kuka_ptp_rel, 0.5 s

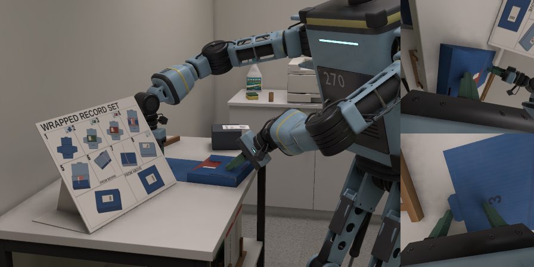R joints 94 44 -106 56 97 -66 -33, 558 -431 14, -3 1 -100, -70 71 3, 70. L joints 76 0 -106 97 6 -61 -12, 380 -189 45, 56 -55 -62, 43 -45 78, 0. Torso joints 477. Base. Camera 1131 1269 564, -40 -89 -24, -91 41 -1

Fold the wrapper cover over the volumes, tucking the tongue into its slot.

R: PTP_REL {A1 0.56, A2 1.61, A3 -0.64, A4 4.71, A5 -2.08, A6 1.20, A7 3.61}
L: PTP_REL {A1 0.01, A2 0.05, A3 0.00, A4 0.13, A5 -0.05, A6 -0.08, A7 0.02}
